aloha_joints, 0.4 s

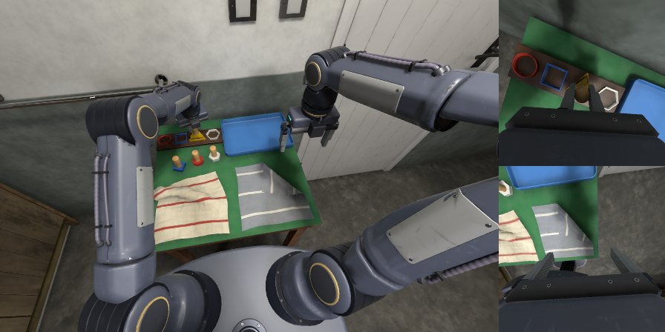R joints -8 8 3 105 -21 72 18, 389 -217 247, 0 0 -100, 0 -100 0, 110. L joints -17 63 -13 59 -22 49 41, 680 120 65, 28 9 -96, 32 -95 0, 23. Torso joints 498. Base. Camera 43 -11 699, 55 -8 -83, -15 -99 0
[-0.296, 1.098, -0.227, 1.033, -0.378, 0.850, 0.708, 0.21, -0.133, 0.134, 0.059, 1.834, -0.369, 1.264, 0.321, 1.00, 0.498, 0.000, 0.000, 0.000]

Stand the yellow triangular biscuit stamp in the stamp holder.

[-0.291, 1.116, -0.230, 1.035, -0.379, 0.830, 0.714, 0.00, -0.133, 0.134, 0.059, 1.834, -0.369, 1.264, 0.321, 1.00, 0.498, 0.000, 0.000, 0.000]
